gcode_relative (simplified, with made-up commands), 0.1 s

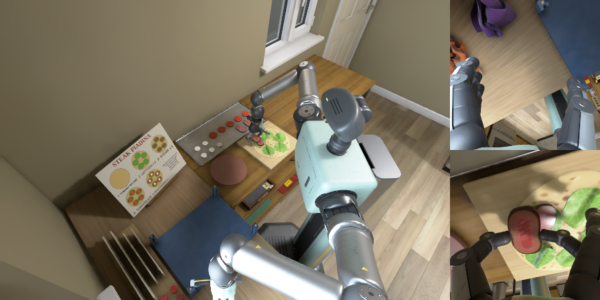R 233 -513 65, -4 -4 -100, -84 -53 6, 39, tips 0 -28 129, 23 90 139, 0 28 130, -23 96 135. L 451 367 296, 0 0 -100, 0 -100 0, 126, tips 0 76 145, 23 -74 147, 0 -74 147, -23 -74 147. Base. Camera 457 542 1216, -2 -64 -77, -100 3 1

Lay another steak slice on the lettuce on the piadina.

T1 G91 G1 X-17.4 Y13.1 Z-1.3 A-0.2 B0.5 C0.0 S23.8
T2 G91 G1 X0.1 Y0.3 Z-0.1
